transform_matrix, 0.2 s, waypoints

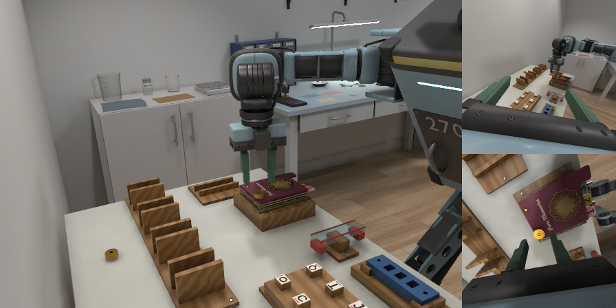R 534 -162 111, 0 0 -100, -98 22 0, 44. L 433 293 285, 47 -87 -13, -88 -45 -17, 110. Base. Camera 890 516 451, -37 -86 -35, -91 42 -6
right matrix: -0.219 -0.976 -0.001 0.534 -0.976 0.219 0.001 -0.162 -0.001 0.001 -1.000 0.111; gripper: 0.044
left matrix: -0.087 -0.877 0.473 0.433 -0.197 -0.450 -0.871 0.293 0.977 -0.168 -0.134 0.285; gripper: 0.110
base: 0.000 0.000 0.000

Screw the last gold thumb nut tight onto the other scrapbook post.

right matrix: -0.218 -0.976 -0.001 0.534 -0.976 0.218 0.001 -0.162 -0.001 0.001 -1.000 0.111
left matrix: -0.086 -0.877 0.473 0.433 -0.197 -0.450 -0.871 0.292 0.977 -0.168 -0.134 0.285
base: 0.006 -0.007 0.030
